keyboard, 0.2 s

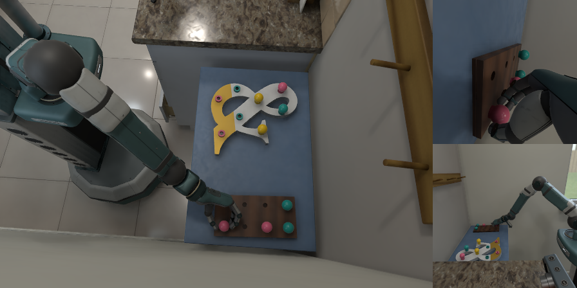R 20 860 34, 14 61 -78, 98 0 18, 31, tips 15 25 124, 24 71 125, 6 71 125. Base. Camera 895, 0 95 32, 100 0 0

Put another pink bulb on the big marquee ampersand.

> x7 index 0 -2 0 middle 0 -2 0
